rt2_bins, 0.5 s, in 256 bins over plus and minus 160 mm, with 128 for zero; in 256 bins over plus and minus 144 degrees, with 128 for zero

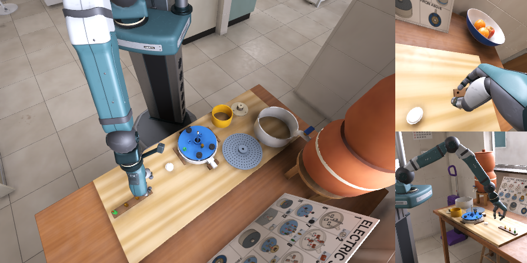R 587 225 89, -31 5 -95, 94 14 -30, 12, tips 15 28 124, 15 66 126, 6 43 74. Base. Camera 732 419 748, -51 -10 -86, -23 97 2

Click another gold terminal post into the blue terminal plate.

0 160 103 125 118 114 148 224 128 128 128 128 128 128 128 128 128 128 128 128
